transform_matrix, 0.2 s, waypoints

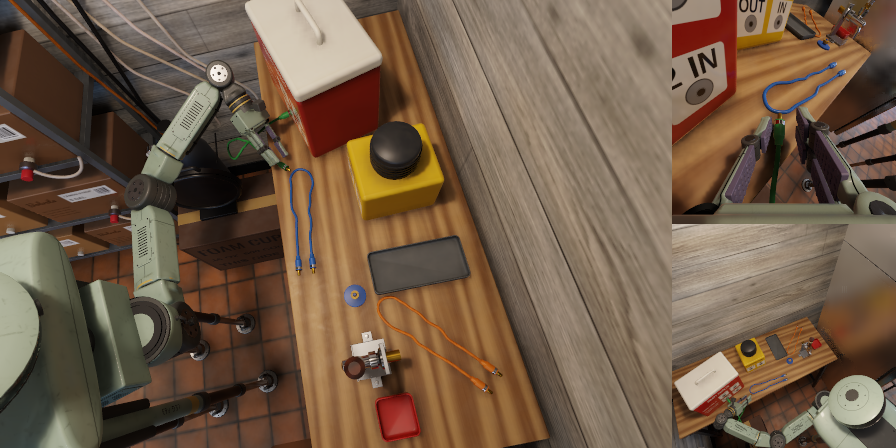R 621 343 927, 17 -81 -56, -85 -41 34, 31. Base. Camera 612 -224 1767, 7 34 -94, 89 -44 -9
matrix: 0.503 -0.848 0.168 0.621 -0.420 -0.410 -0.810 0.343 0.755 0.337 -0.562 0.927; gripper: 0.031
base: 0.000 0.000 0.000

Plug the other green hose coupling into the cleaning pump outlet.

matrix: 0.505 -0.847 0.168 0.620 -0.422 -0.412 -0.808 0.343 0.753 0.337 -0.565 0.924
base: 0.000 0.000 -0.001
